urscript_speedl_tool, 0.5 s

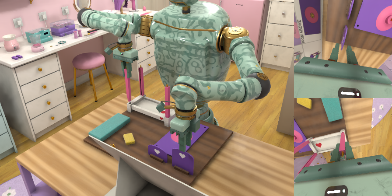R -117 527 1164, 0 100 -1, -79 0 62, 15. L 99 605 739, 1 100 0, 61 -1 79, 24. Base. Camera 1501, -2 49 87, 100 5 0

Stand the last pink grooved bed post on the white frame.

speedl(in_tool([0.001, -0.001, 0.011, 0.01, -0.01, -0.03]), a=5) # right
rq_move(255) # right
speedl(in_tool([0.000, 0.000, 0.000, 0.00, 0.00, 0.00]), a=5) # left
rq_move(199) # left
set_base([0.000, 0.000, 0.000])
